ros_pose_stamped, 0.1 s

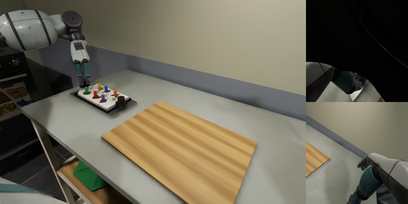R 383 -623 231, 1 0 -100, 94 -34 0, 119, tips 21 -14 152, 30 130 154, 6 130 155. L 751 226 59, 0 0 -100, 64 77 0, 22, tips 22 -37 154, 34 -78 155, 9 -80 155. Camera 175 -281 362, 83 24 -51, 29 -96 3
right_pose: {position: {x: 0.3830, y: -0.6229, z: 0.2313}, orientation: {x: -0.820, y: -0.573, z: -0.004, w: 0.000}}
right_gripper: {position: 0.1190}
right_thumb: {thumb_x: 0.0213, thumb_y: -0.0136, thumb_z: 0.1519}
right_index: {index_x: 0.0299, index_y: 0.1296, index_z: 0.1536}
right_middle: {middle_x: 0.0058, middle_y: 0.1303, middle_z: 0.1545}
left_pose: {position: {x: 0.7515, y: 0.2258, z: 0.0593}, orientation: {x: -0.340, y: -0.940, z: -0.002, w: 0.001}}
left_gripper: {position: 0.0219}
left_thumb: {thumb_x: 0.0216, thumb_y: -0.0368, thumb_z: 0.1536}
left_index: {index_x: 0.0337, index_y: -0.0781, index_z: 0.1545}
left_middle: {middle_x: 0.0090, middle_y: -0.0801, middle_z: 0.1545}

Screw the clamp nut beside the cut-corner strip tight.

right_pose: {position: {x: 0.3830, y: -0.6227, z: 0.2314}, orientation: {x: -0.820, y: -0.573, z: -0.004, w: 0.000}}
right_thumb: {thumb_x: 0.0212, thumb_y: -0.0135, thumb_z: 0.1519}
right_index: {index_x: 0.0300, index_y: 0.1295, index_z: 0.1536}
right_middle: {middle_x: 0.0057, middle_y: 0.1302, middle_z: 0.1545}
left_pose: {position: {x: 0.7516, y: 0.2261, z: 0.0589}, orientation: {x: -0.340, y: -0.940, z: -0.002, w: 0.002}}
left_gripper: {position: 0.0202}
left_thumb: {thumb_x: 0.0217, thumb_y: -0.0363, thumb_z: 0.1535}
left_index: {index_x: 0.0336, index_y: -0.0730, index_z: 0.1545}
left_middle: {middle_x: 0.0090, middle_y: -0.0804, middle_z: 0.1543}
